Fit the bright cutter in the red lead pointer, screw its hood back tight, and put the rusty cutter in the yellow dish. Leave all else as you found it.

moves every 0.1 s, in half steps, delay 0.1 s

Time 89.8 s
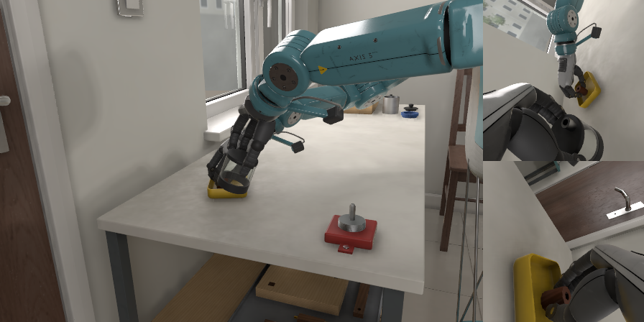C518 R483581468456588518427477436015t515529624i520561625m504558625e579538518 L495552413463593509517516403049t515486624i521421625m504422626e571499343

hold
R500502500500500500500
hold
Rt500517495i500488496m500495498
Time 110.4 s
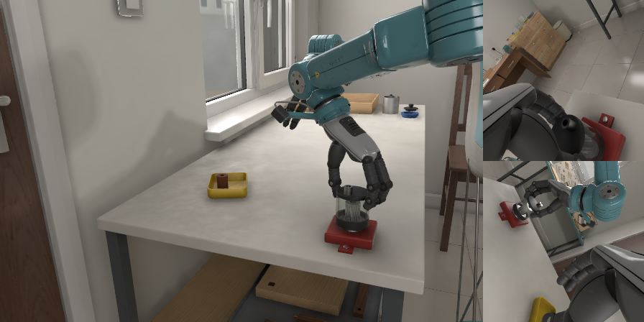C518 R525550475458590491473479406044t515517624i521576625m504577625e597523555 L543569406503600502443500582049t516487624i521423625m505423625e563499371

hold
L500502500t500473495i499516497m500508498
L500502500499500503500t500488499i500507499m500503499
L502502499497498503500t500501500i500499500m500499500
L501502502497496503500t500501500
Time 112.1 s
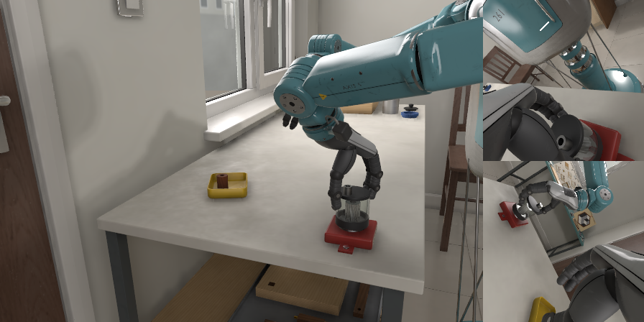C518 R525550475458590491474478406044t515517624i521576625m504577625e597523555 L543569407500600499427499432063t515492624i521415625m505414625e571504345

L500500500503392501500
L500500500503394501500e549478423
L502498499502406499500
L502498499501420502500e526460465
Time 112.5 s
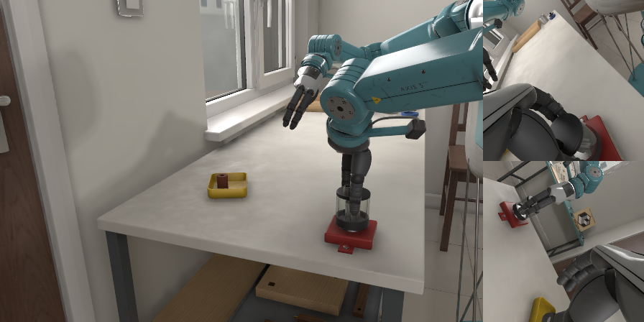C518 R525550475458590491474478406044t515517624i521576625m504577625e597523555 L542569406501600499495499400063t515492624i521415625m505414625e580500330

L500500500501428502500
L503500501502432499500
L505500502502436499500e512492487
L503498503502440499500e517530483
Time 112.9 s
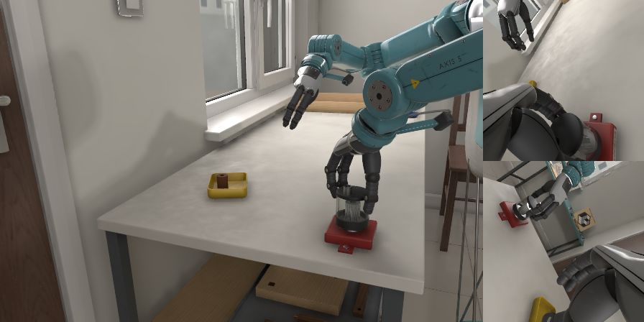C518 R525550475458590491473478406044t515517624i521576625m504577625e597523555 L543569407500600499544499410063t515492624i521415625m505414625e583493326

L501500502500430500500e518564485
L499502498500414500500e511576500
L497500499500400500500
L496498499501394502500
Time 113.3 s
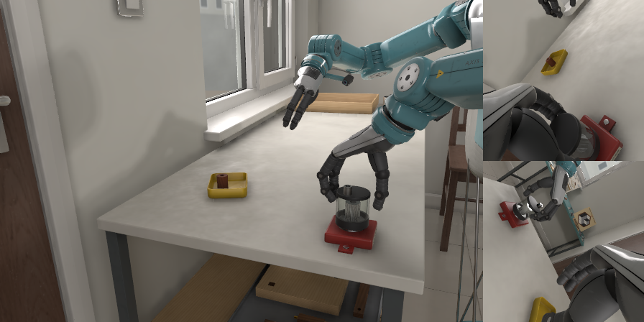C518 R525550475458590491474479406044t515517624i521576625m504577625e597523555 L543569407501600500588499452063t515492624i521415625m505414625e585507326

L498498501499402503500
L500500500498420501500e461526558
L500500500498444501500
L500500500498474501500
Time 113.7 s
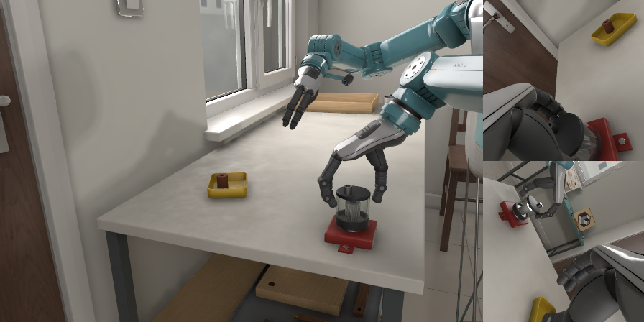C518 R525550475458590491473479406044t515517624i521576625m504577625e597523555 L543569407500600500600500510063t515492624i521415625m505414625e578513336

hold
hold
L500502500t500495500i500505500m500505500
hold
L498502501t500495500i500505500m500505500
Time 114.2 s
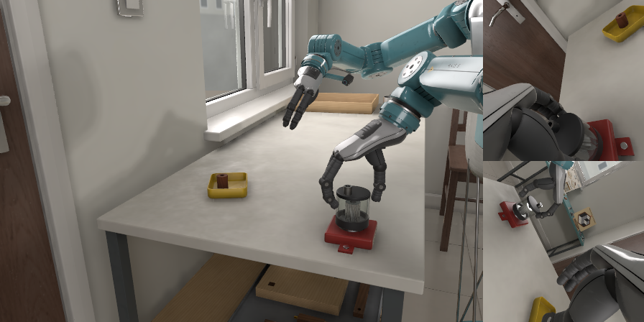C518 R525550475458590491473479406044t515517624i521576625m504577625e597523555 L543569407500600500599500512058t515490624i521417625m505417626e578514337

L498502501499504498500t500496500i501500500m500505500
L500500500499512498500t500496500i500499500m499505500
L500500500500522500500t500501500i500501500m499500500
L500500500500544500500t500490499i499508500m500503499
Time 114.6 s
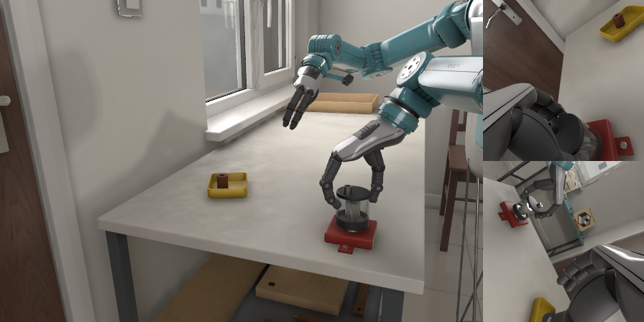C518 R525550475458590491473479406044t515517624i521576625m504577625e597523555 L542569407501600500600499506053t516487625i521418625m504421626e579513335

L500500500500570500500t500479497i500515499m501507498e529472451
L500502500500592500500t501472494i500518497m501509497
L502502499502600499500
L502500499502592499500t502472494i499519497m500511498e516448473
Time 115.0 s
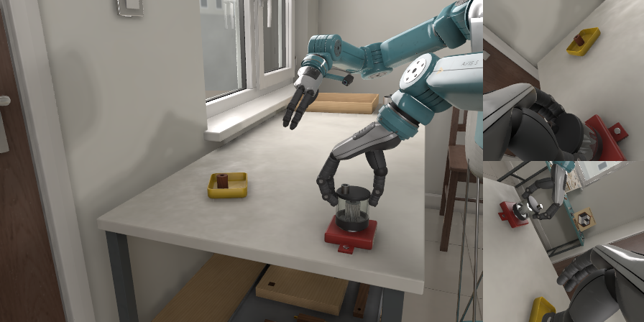C518 R525550475458590491474478406044t515517624i521576625m504577625e597524555 L542569407501600498588499453049t515485624i522420625m504421625e585507325

L503500501502580499500e494430496
L501500502502574499500e481424513
L500500500502566499500
L497500499500560500500e485480516
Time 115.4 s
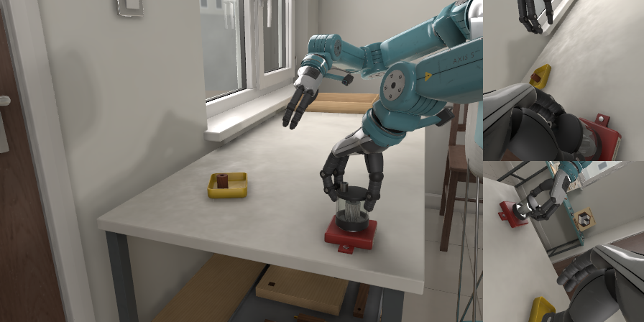C518 R525550475458590491473479406044t515517624i521576625m504577625e597523555 L542569407500600499546499411049t514485624i521420626m504422625e583493326

L497500499500560500500
L500500500500568500500
L500500500500582500500
L500500500500596500500e463532551
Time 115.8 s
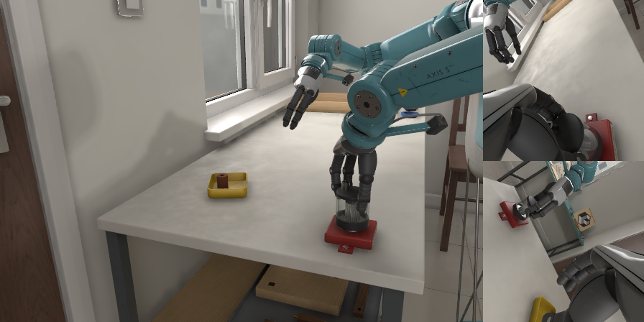C518 R525550475458590491473479406044t515517624i521576625m504577625e597523555 L542569407500600499500499400049t516485624i521420626m504422625e579498331

L502500499500604500500
L502502499500608500500e452516581
L502502499500608500500
L502500499500608500500e459504593
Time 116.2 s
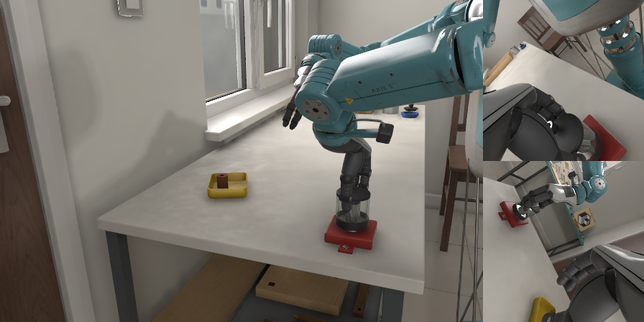C518 R525550475458591491473479406044t515517624i521576625m504577625e597523555 L542569407500600500430500429049t515485624i521420626m504422625e569502347

L502502499500608500500
L502502499498608501500e474494588
L502502499498608501500
L502502499498610501500
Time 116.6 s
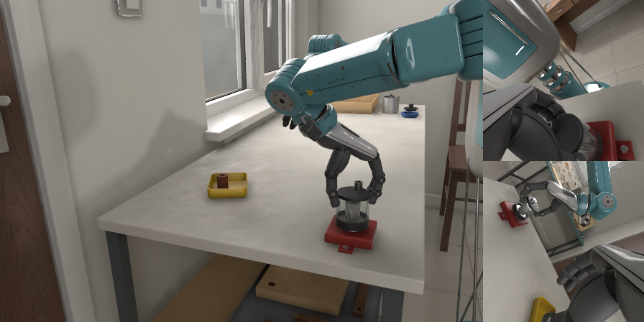C518 R525550475458590491473479406044t515517624i521576625m504577625e597523555 L542569407500600500400500501049t515485624i521421626m504422625e564502365

L502502499500610500500e492484548
L502502499498602501500
L502502499498584501500
L501502497500562500500
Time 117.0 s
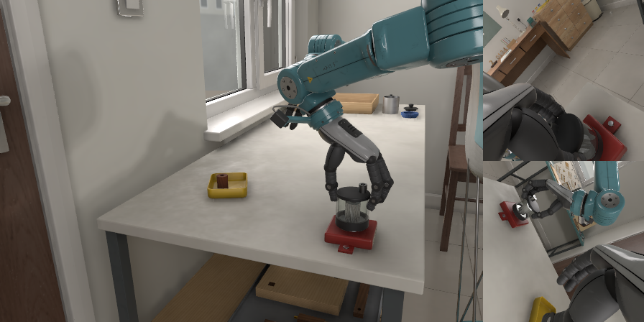C518 R525550475458591491473479406044t515517624i521576625m504577625e597523555 L542569407501600500428501570049t516485624i521421626m504422625e562499373

L501502497500532500500
hold
Lt500472493i499519496
hold
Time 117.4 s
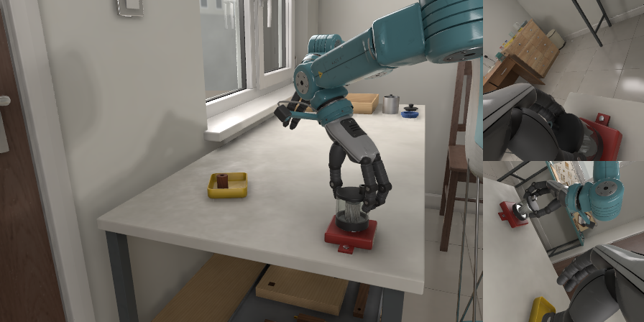C518 R525550475458590491473479406044t515517624i521576625m504577625e597523555 L542569407501600500444501583049t515486624i521421625m504423625e562498373

Lt500481497i499512498m501506499
Lt500495500i500502500m500501500
Lt501500500i500499500m500499500
Lt501501500i500498500m500498500
L500502500500496500500t500501500i500498500m500498500
L500500500500488500500t500501500i500497500m500497500e499496503
L500500500500474500500t500506500i500494500m500493500
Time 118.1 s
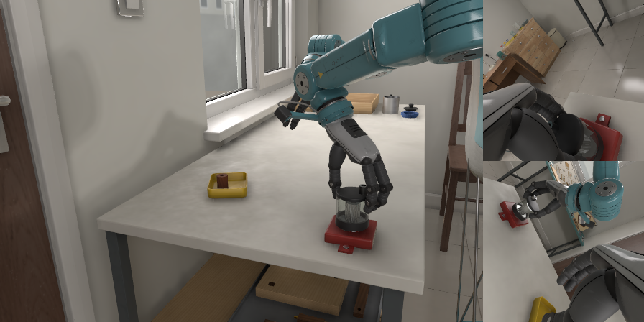C518 R525550475458590491473479406044t515517624i521576625m504577625e597524555 L543570407501600500441501581055t516489624i521418625m504420626e562498373

L498500501500448500500i500496500m500494500
L498500501500424500500t500503500
L499500498500406500500t499500500e505514473
L500500500500398500500t500499500
